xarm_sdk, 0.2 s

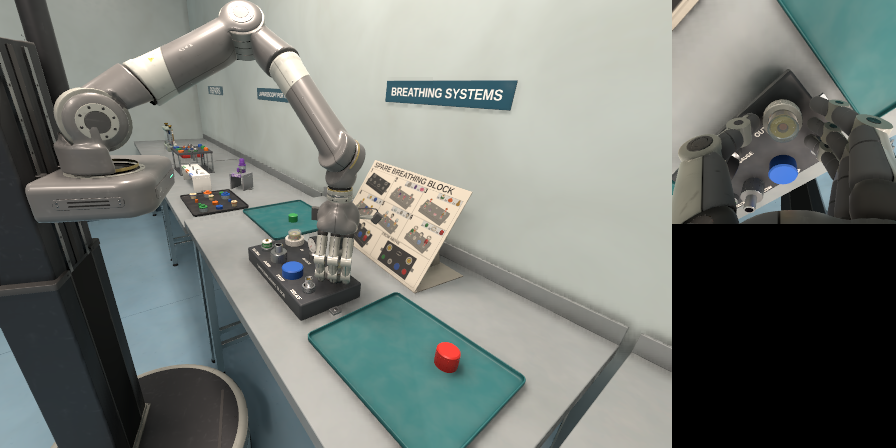R 556 -132 81, -1 -3 -100, -41 -91 3, 65, tips 0 -45 176, 30 42 178, 0 43 179, -30 42 178. Base. Camera 355 -786 487, 26 88 -39, 96 -27 4
arm.set_servo_cartesian([556.3, -132.0, 81.4, 178.1, 0.0, -24.2])
arm.set_gripper_position(363)
arm.move_thumb(0.0, -45.4, 175.8)
arm.move_index(30.3, 42.0, 178.4)
arm.move_middle(0.0, 43.1, 178.7)
arm.move_ring(-30.3, 42.5, 178.0)
base.move(0.0, 0.0, 0.0)

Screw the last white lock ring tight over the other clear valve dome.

arm.set_servo_cartesian([556.1, -132.2, 81.9, 178.0, 0.0, 3.8])
arm.move_thumb(0.0, -45.2, 175.8)
arm.move_index(30.3, 41.7, 178.4)
arm.move_middle(0.0, 43.5, 178.7)
arm.move_ring(-30.3, 42.3, 177.8)
